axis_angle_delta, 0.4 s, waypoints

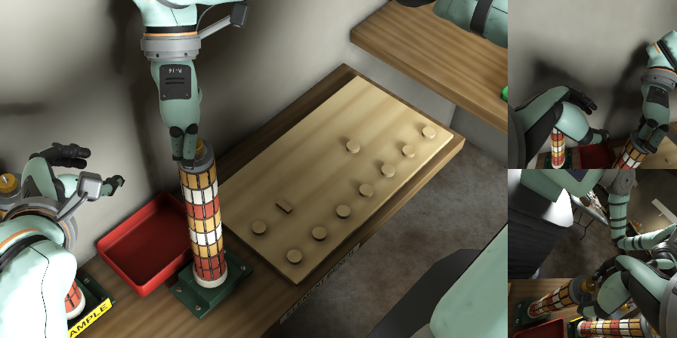R 455 68 325, -1 0 -100, -71 70 1, 15, tips 14 20 91, 15 59 92, 5 36 62. L 469 183 380, 8 -82 -57, -100 -9 -1, 40, tips 13 -13 104, 18 -65 105, 4 -66 105. Base. Camera 32 378 949, 44 -43 -79, -71 -70 -2

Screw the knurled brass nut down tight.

right position: 0.0 -0.2 0.1; rotation: -0.60 -0.72 -0.35 0.5; gripper: 0.9; thumb: 0.0 0.5 0.0; index: 0.0 -0.5 0.0; middle: 0.0 0.0 0.0
left position: 0.0 -0.1 0.0; rotation: 0.95 -0.12 -0.29 0.1; gripper: 4.0; thumb: 0.0 0.1 -0.1; index: 0.0 0.0 0.0; middle: 0.0 0.0 0.0
base: 0.0 0.0 0.0
